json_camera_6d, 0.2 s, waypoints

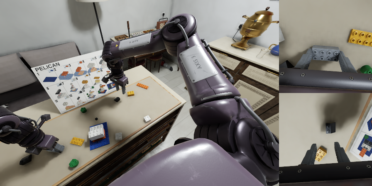R -124 -17 680, 0 68 73, -82 -42 39, 44. L -414 268 498, 0 68 73, 99 8 -7, 63. Base. Camera 581, 0 -68 -73
{"right": {"position": [-0.124, -0.017, 0.680], "rotation": [-0.574, 0.600, -0.558, -0.819, -0.423, 0.387], "gripper": 0.044}, "left": {"position": [-0.414, 0.268, 0.498], "rotation": [0.106, -0.730, 0.676, 0.994, 0.079, -0.071], "gripper": 0.063}, "base": [0.000, 0.000, 0.000]}

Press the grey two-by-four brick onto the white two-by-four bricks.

{"right": {"position": [-0.124, -0.017, 0.680], "rotation": [-0.574, 0.600, -0.558, -0.819, -0.423, 0.388], "gripper": 0.044}, "left": {"position": [-0.414, 0.266, 0.498], "rotation": [0.106, -0.729, 0.676, 0.994, 0.079, -0.070], "gripper": 0.053}, "base": [0.000, 0.000, 0.000]}
